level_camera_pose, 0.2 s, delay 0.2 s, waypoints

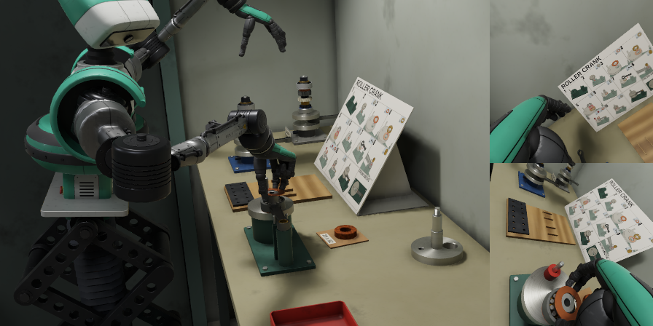R 19 525 1339, 0 100 2, 52 -2 86, 47, tips 15 15 124, 24 77 125, 6 77 125, -10 43 57, -21 41 52. L 27 276 1799, 1 100 -1, -99 0 -15, 96, tips 15 12 123, 21 -106 124, 4 -106 125, -13 -107 122, -28 -104 102. Base. Camera 660, -3 32 95, 100 8 0
R505631585500600502552498586047t500500500i500500500m500500500r500500500l500500500 L507569700501600499401500485096t500500500i500500500m500500500r500500500l500500500 B500500500

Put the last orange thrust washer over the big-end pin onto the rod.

R505631585500600502552499585032t500509500i500494500m500494500l501500501 L507569700500600500401500484096
